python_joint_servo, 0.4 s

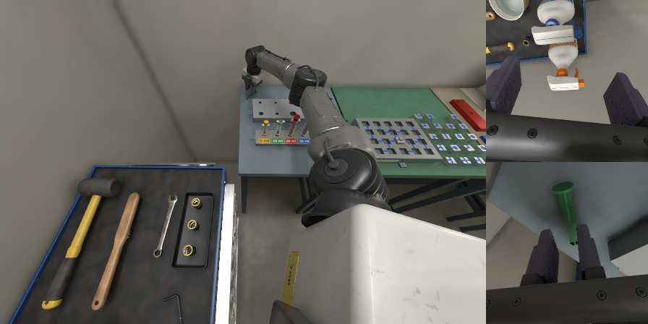R joints 46 75 -46 42 84 -76 -108, 397 -819 50, 12 -4 -99, -93 33 -12, 24. L joints -4 134 29 100 138 -99 27, 378 366 500, 0 0 -100, 0 100 0, 94. Torso joints 332. Base. Head -71 60. Camera 182 -63 605, 16 -48 -86, -95 -32 0
right.servo_j([0.801, 1.314, -0.799, 0.728, 1.474, -1.331, -1.886])
right.gripper.move(0.024)
left.servo_j([-0.068, 2.338, 0.499, 1.747, 2.405, -1.730, 0.477])
left.gripper.move(0.094)
torso.move(0.332)
base.move(0.000, 0.000, 0.000)
head.move(-1.241, 1.040)

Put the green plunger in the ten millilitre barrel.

right.servo_j([0.768, 1.273, -0.796, 0.674, 1.480, -1.283, -1.914])
head.move(-1.239, 1.040)
